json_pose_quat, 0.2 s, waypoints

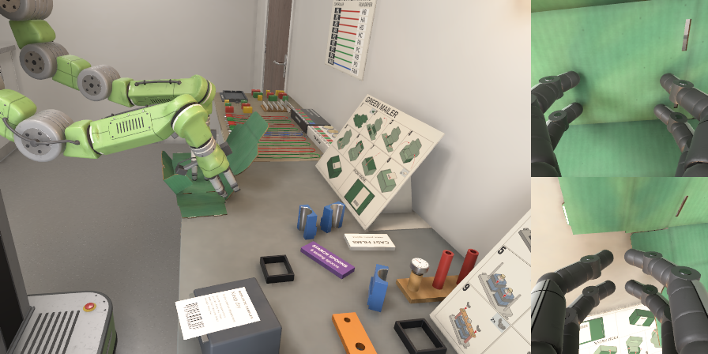R 635 -179 913, 42 32 -85, -20 95 26, 10, tips 18 -13 147, 18 13 147, -18 13 146, -18 -13 146. L 568 38 868, 1 0 -100, 2 100 0, 79, tips 19 48 147, 18 -48 146, -18 -48 146, -18 47 147. Base. Camera 539 -1066 1353, 20 89 -41, 98 -18 7
{"right": {"position": [0.635, -0.179, 0.913], "rotation": [0.231, -0.067, 0.959, 0.150], "gripper": 0.010, "thumb": [0.018, -0.013, 0.147], "index": [0.018, 0.013, 0.147], "middle": [-0.018, 0.013, 0.146], "ring": [-0.018, -0.013, 0.146]}, "left": {"position": [0.568, 0.038, 0.868], "rotation": [0.004, 0.011, 1.000, 0.000], "gripper": 0.079, "thumb": [0.019, 0.048, 0.147], "index": [0.018, -0.048, 0.146], "middle": [-0.018, -0.048, 0.146], "ring": [-0.018, 0.047, 0.147]}, "base": [0.000, 0.000, 0.000]}

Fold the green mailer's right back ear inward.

{"right": {"position": [0.656, -0.185, 0.909], "rotation": [0.291, -0.070, 0.948, 0.113], "thumb": [0.018, -0.013, 0.146], "index": [0.018, 0.014, 0.147]}, "left": {"position": [0.565, 0.037, 0.857], "rotation": [0.000, 0.012, 1.000, 0.001], "gripper": 0.087, "index": [0.018, -0.056, 0.147], "middle": [-0.018, -0.048, 0.147], "ring": [-0.018, 0.043, 0.148]}}
